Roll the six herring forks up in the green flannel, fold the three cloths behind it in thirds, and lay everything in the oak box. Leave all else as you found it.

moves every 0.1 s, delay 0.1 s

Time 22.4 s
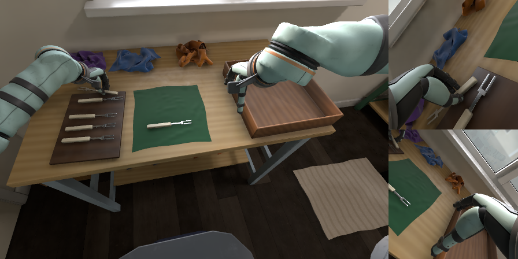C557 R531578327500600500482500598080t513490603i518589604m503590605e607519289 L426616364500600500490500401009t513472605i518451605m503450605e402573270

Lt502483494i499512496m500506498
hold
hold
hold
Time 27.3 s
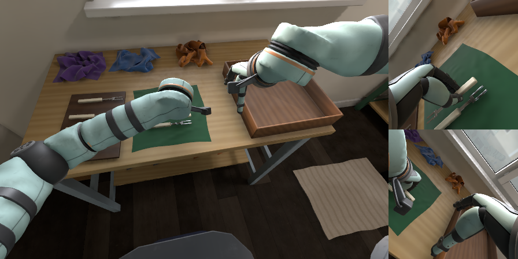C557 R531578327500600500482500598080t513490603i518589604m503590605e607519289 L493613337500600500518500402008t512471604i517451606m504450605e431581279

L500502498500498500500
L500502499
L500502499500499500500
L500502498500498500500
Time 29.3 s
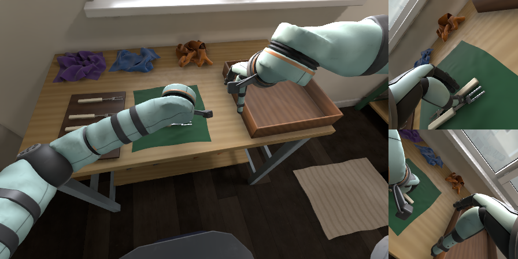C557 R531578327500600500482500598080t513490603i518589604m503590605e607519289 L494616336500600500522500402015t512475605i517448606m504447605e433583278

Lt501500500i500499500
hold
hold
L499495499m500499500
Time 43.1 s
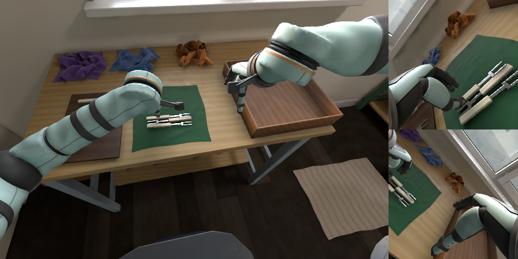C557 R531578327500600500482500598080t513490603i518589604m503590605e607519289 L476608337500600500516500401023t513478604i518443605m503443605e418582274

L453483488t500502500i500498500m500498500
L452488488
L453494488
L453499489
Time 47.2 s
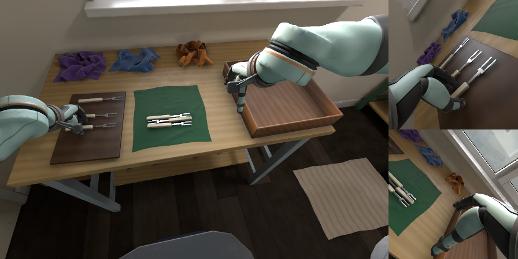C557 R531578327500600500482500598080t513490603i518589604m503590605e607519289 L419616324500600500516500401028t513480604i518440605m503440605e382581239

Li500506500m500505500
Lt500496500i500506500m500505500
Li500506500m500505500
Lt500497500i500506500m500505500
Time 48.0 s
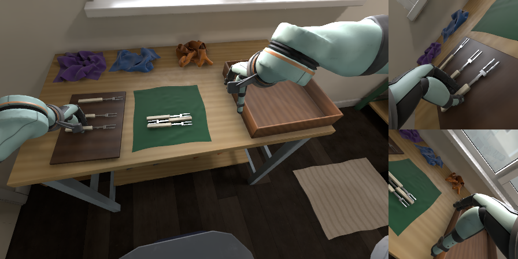C557 R531578327500600500482500598080t513490603i518589604m503590605e607519289 L419616324500600500516500401011t513475605i518452606m503451606e382581239

Lt501485495i499509496m500502498
Lt502481494i499511496m500504498
Lt502483494m501505498
hold
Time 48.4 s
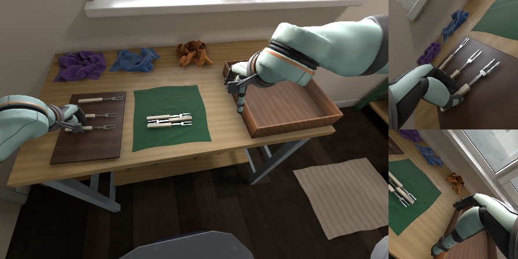C557 R531578327500600500482500598080t513490603i518589604m503590605e607519289 L419616324500600500516500401009t512473604i518453605m503451605e382581239

Lt502485495
Li499512495
hold
hold
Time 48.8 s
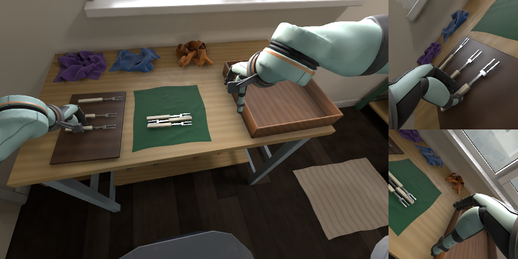C557 R531578327500600500482500598080t513490603i518589604m503590605e607519289 L419616324500600500516500401008t513472604i518452606m504451605e382581239

hold
L501497499
L501495499
L500492499
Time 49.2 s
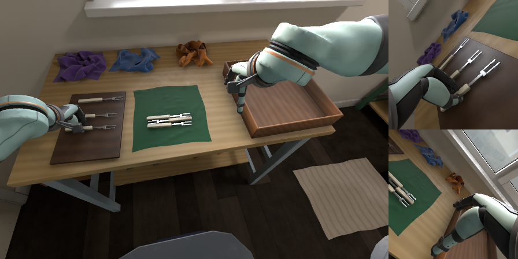C557 R531578327500600500482500598080t513490603i518589604m503590605e607519289 L420615324500600500516500401008t513473604i517453606m504451605e382581239

L501489499
L505485500
L509482501
L516481501
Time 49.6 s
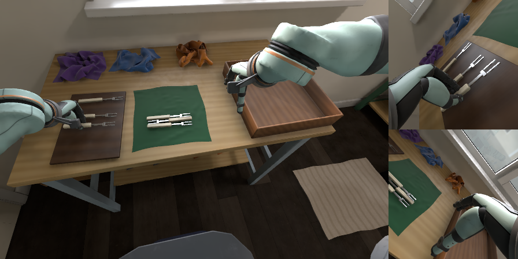C557 R531578327500600500482500598080t513490603i518589604m503590605e608519289 L421610324500600500516500401008t513473604i517453606m504451605e382579240

L523482502
L528488503
L532495503
L539498503
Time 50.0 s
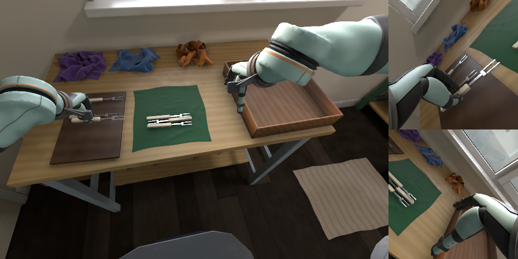C557 R531578327500600500482500598080t513490603i518589604m503590605e607519289 L431605326500600500517500401008t513473604i517453606m504451605e385578248

L545499504500501500500
L548499505
L550499506500501500500
L549499505
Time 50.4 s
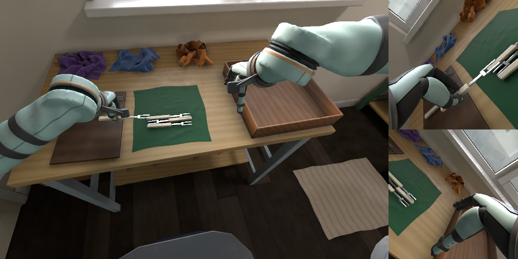C557 R531578327500600500482500598080t513490603i518589604m503590605e607519289 L451605328500600500516500401008t513473604i517453606m504451605e396581259

L546500504
L540500504
L533500503
L525502502
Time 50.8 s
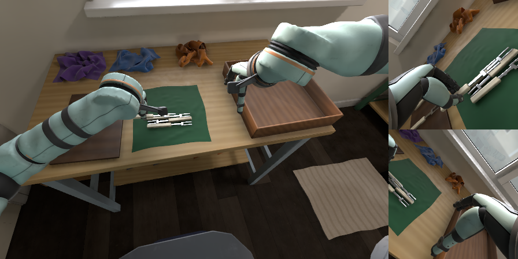C557 R531578327500600500482500598080t513490603i518589604m503590605e607519289 L470606330500600499515500401008t513473604i517453606m504451605e410583270

L519505501
L515508501
L512510500
L508509500
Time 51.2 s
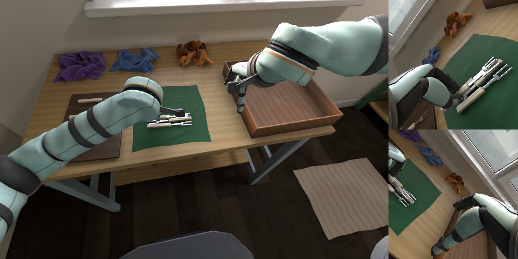C557 R531578327500600500482500598080t513490603i518589604m503590605e607519289 L479609332500600500515500401008t513473604i517453606m504451605e418584273

L504507500
L502503499
hold
hold
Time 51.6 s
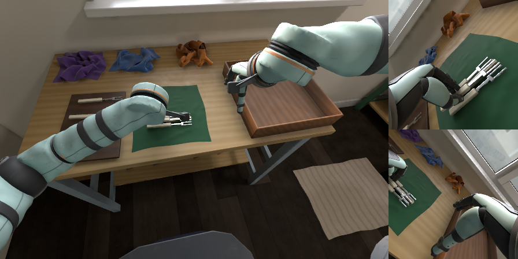C557 R531578327500600500482500598080t513490603i518589604m503590605e607519289 L481612332500600500515500401008t513473604i517453606m504451605e420586273

hold
hold
L498499499
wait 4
L500500498
L500502498
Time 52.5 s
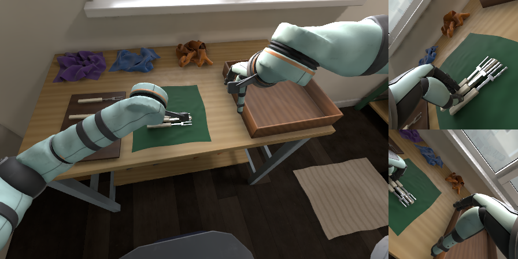C557 R531578327500600500482500598080t513490603i518589604m503590605e607519289 L480612332500600500515500401008t513473604i517453606m504451605e420586273

L500503498
L499503499
L499503499
hold
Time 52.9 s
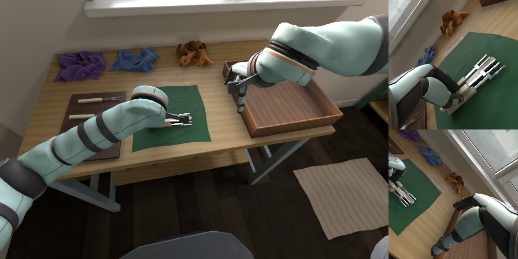C557 R531578327500600500482500598080t513490603i518589604m503590605e607519289 L480614332500600500515500401008t513473604i517453606m504451605e420586272

L500500499
hold
hold
hold
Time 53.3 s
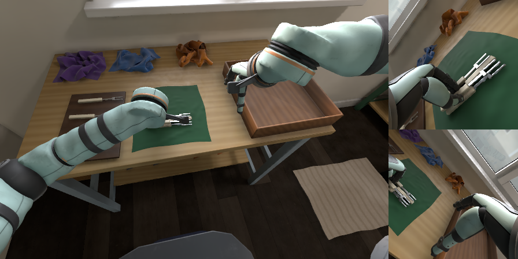C557 R531578327500600500482500598080t513490603i518589604m503590605e607519289 L480615332500600500515500401008t513473604i517453606m504451605e420587272

Lt501492498i500506498m500503499
L500498498t499500500i500501500m500501500
L500497498t500501500i500499500m500499500
Lt500501500i500498500m500498500
L499498499t500501500i500498500m500497500
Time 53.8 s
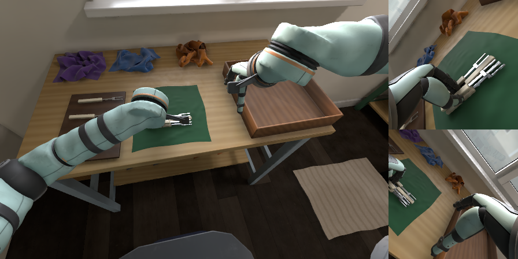C557 R531578327500600500482500598080t513490603i518589604m503590605e607519289 L480615332500600500515500401011t512475605i517452606m504451606e420587272

Lt500502500i500497500m500497500
hold
Lt500501500i500497500
Lt501499500i500497500m500499500
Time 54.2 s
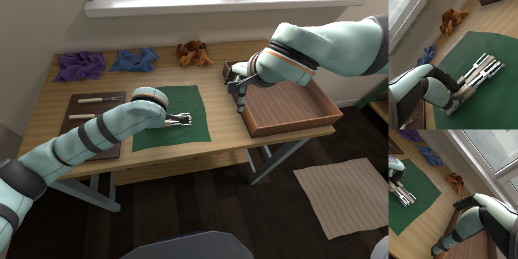C557 R531578327500600500482500598080t513490603i518589604m503590605e607519289 L480615332500600500515500401015t512476605i517449606m504447605e420587272

hold
hold
hold
hold
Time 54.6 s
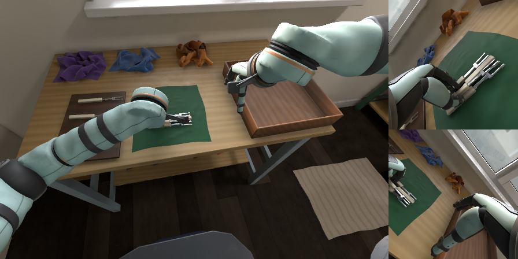C557 R531578327500600500482500598080t513490603i518589604m503590605e607519289 L480615332500600500515500401016t513475605i518446606m504447606e420587272

hold
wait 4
L500495499m499499500
L500492499t500502500i500499500m499498500
L500488499
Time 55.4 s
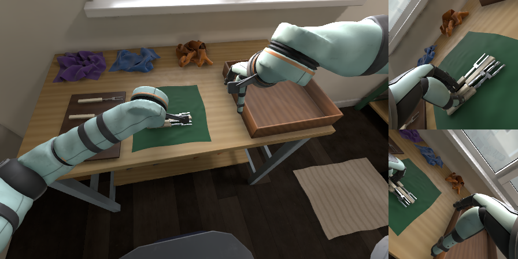C557 R531578327500600500482500598080t513490603i518589604m503590605e607519289 L480614332500600500515500401017t513475605i518446606m504446606e420587272

L498485499
L491483500t500502500i500497500m500498500
L481482501i500498500
L467481502t500503500i500496500m500497500
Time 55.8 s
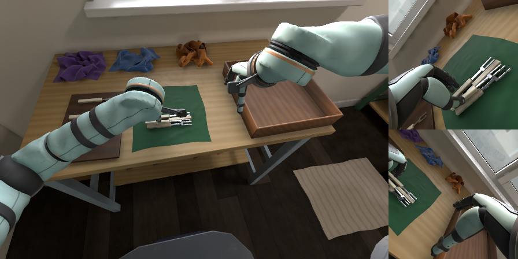C557 R531578327500600500482500598080t513490603i518589604m503590605e607519289 L478608332500600500515500401021t513477605i518444606m503444606e419585273

L456482503t500501500i500499500m500499500
L451485503t500503500i500498500m500497500
L451489503
L452495503500501500500
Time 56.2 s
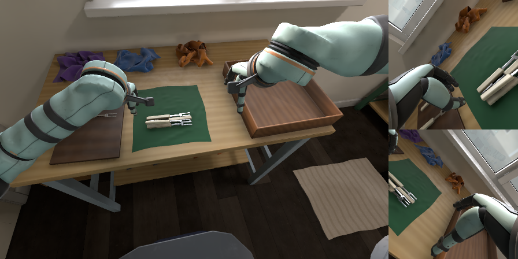C557 R531578327500600500482500598080t513490603i518589604m503590605e607519289 L459601334500600500515500401025t513480605i518442606m503441606e407581269

L452499502
L450501501
L450502501500501501500
L454504500
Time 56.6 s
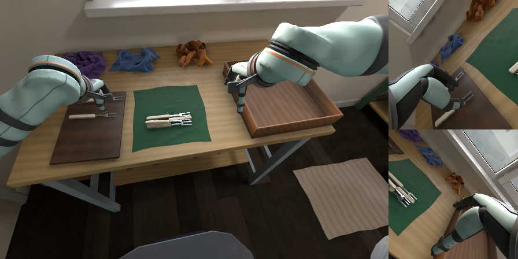C557 R531578327500600500482500598080t513490603i518589604m503590605e607519289 L437602335500600500514500401028t513481605i518441606m503440606e394579259

L459505500500501500500
L469505499
L479506498
L487508498
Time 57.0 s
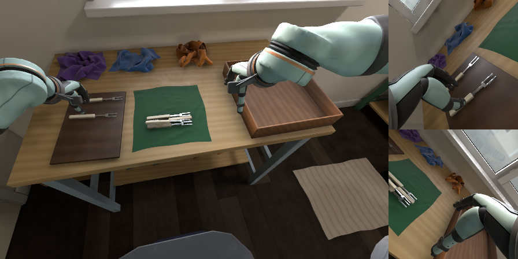C557 R531578327500600500482500598080t513490603i518589604m503590605e608519289 L421605335500600499512499401028t513481605i518441606m503440606e386577251

L492510498
L496509498
L498506498
hold
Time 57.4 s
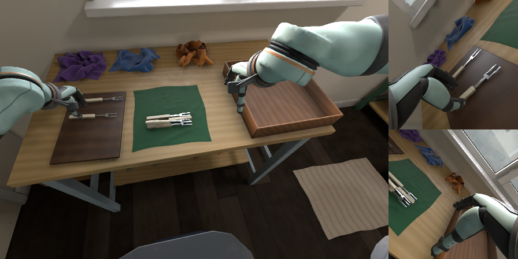C557 R531578327500600500482500598080t513490603i518589604m503590605e608519289 L418609335500600500512500401028t513481605i518441606m503440606e385579247

L501500499
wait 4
L501498499
hold
L501498499
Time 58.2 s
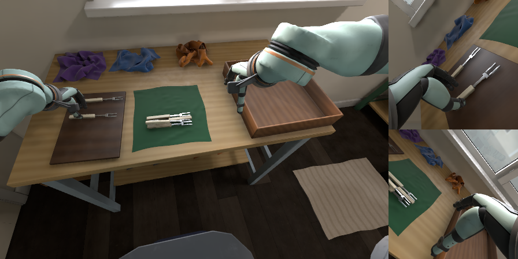C557 R531578327500600500482500598080t513490603i518589604m503590605e608519289 L418610335500600500512500401028t513481605i518441606m503440606e385579247

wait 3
L500501499
L500503499
L501503499
L501503500
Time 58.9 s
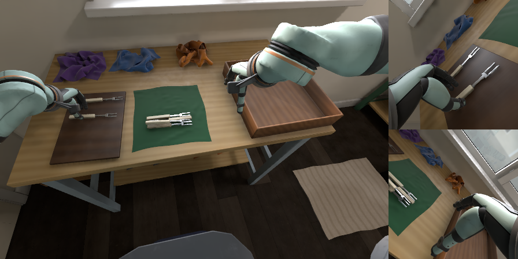C557 R531578327500600500482500598080t513490603i518589604m503590605e607519289 L418611335500600500512499401028t513481605i518441606m503440606e385580247

L500504500
L500504499
L500504499
L500504499
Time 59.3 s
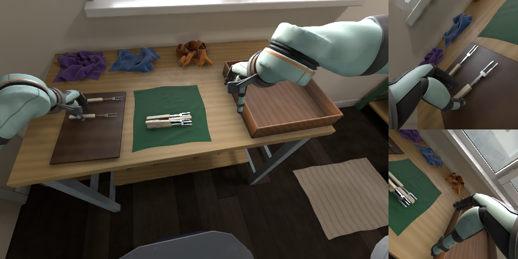C557 R531578327500600500482500598080t513490603i518589604m503590605e607519289 L418613335500600500512500401028t513481605i518441606m503440606e386581247

L500504499
L500503499
L500501499
hold
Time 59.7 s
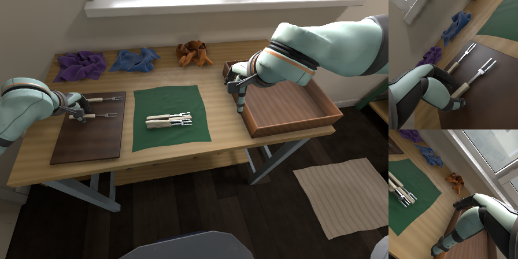C557 R531578327500600500482500598080t513490603i518589604m503590605e607519289 L418615335500600500512500401028t513481605i518441606m503440606e386582246

hold
Lt500496500i500505500m500504500
Lt500494500i500508500m500506500
Lt500494500
Lt500495500i500508499m500506500
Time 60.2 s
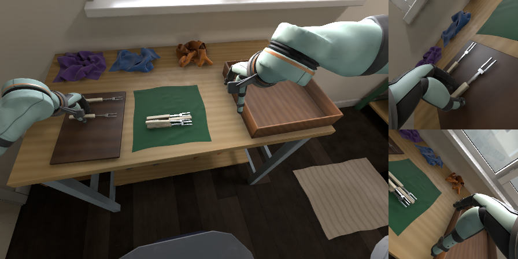C557 R531578327500600500482500598080t513490603i518589604m503590605e607519289 L418616335500600500512500401022t513478605i518444606m503443606e386582246

Lt500495500i500508499m500506500
Lt500495500i500507500m500506500
Lt500500499i500501500m500506500
Lt500498499i500502499m500502499
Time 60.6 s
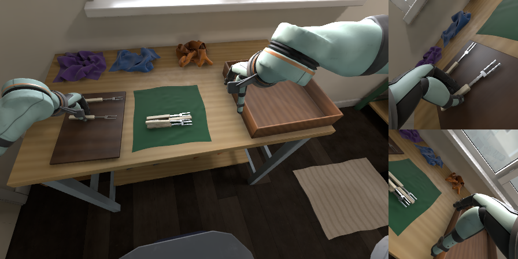C557 R531578327500600500482500598080t513490603i518589604m503590605e607519289 L418615335500600500512500401011t513474605i518452606m503450606e386582246

Lt501491497i500506497m501502498
Lt501484496i499510497m501503498
Lt502480494i499512496m501505498
Lt502482494i499512495
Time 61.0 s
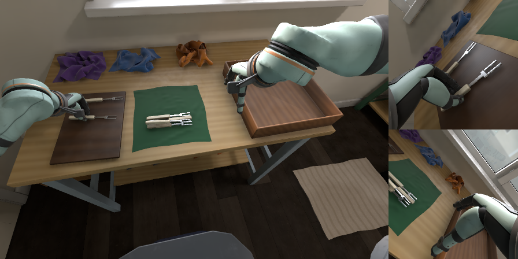C557 R531578327500600500482500598080t513490603i518589604m503590605e608519289 L418616335500600500512500401009t513474604i518453606m504451605e386582246

Lm500506497
hold
hold
hold
